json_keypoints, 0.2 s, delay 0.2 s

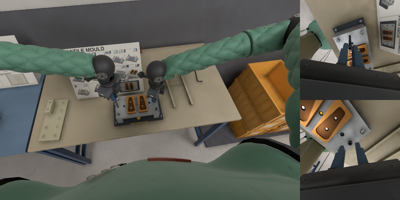R 519 -99 988, 1 0 -100, 87 -50 1, 28. L 520 103 1043, 0 1 -100, 85 -52 0, 12. Base. Head -9 60. Camera 131 -11 1655, 49 -8 -87, -15 -99 0
{"right": {"points": [517.6, -98.8, 1107.7, 497.9, -87.0, 987.5, 539.3, -110.5, 987.8]}, "left": {"points": [519.7, 102.0, 1163.5, 533.5, 94.5, 1043.4, 506.3, 111.2, 1043.5]}, "base": [0.0, 0.0, 0.000], "head": [-0.154, 1.041]}

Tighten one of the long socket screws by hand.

{"right": {"points": [517.4, -98.2, 1103.7, 497.7, -86.5, 983.6, 539.1, -110.1, 983.9]}, "left": {"points": [520.0, 101.6, 1160.1, 528.6, 97.2, 1040.1, 511.6, 107.7, 1040.1]}, "base": [0.0, 0.1, 0.001], "head": [-0.153, 1.040]}
